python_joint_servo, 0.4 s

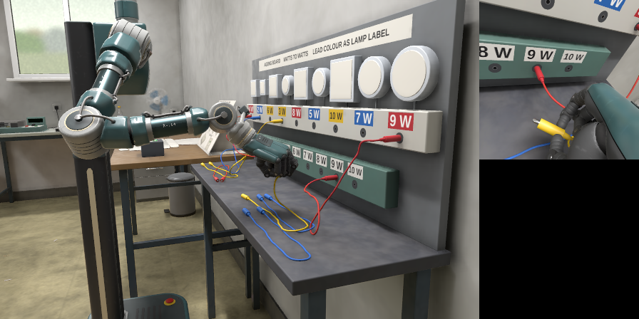R joints -27 40 24 114 32 -50 43, 429 -428 872, 30 19 -93, 80 -58 14, 2, tips 19 34 106, 19 56 108, 7 45 62, -10 43 55, -22 42 50. Torso joints 751. Base. Camera 124 -1269 1085, 22 96 -18, 97 -23 -3
arm.servo_j([-0.467, 0.689, 0.427, 1.985, 0.565, -0.868, 0.749])
arm.gripper.move(0.002)
arm.move_thumb(0.019, 0.034, 0.106)
arm.move_index(0.019, 0.056, 0.108)
arm.move_middle(0.007, 0.045, 0.062)
arm.move_ring(-0.010, 0.043, 0.055)
arm.move_little(-0.022, 0.042, 0.050)
torso.move(0.751)
base.move(0.000, 0.000, 0.000)

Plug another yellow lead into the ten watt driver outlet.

arm.servo_j([-0.318, 0.539, 0.437, 1.971, 0.259, -1.021, 0.954])
arm.gripper.move(0.000)
arm.move_thumb(0.020, 0.041, 0.103)
arm.move_index(0.020, 0.050, 0.104)
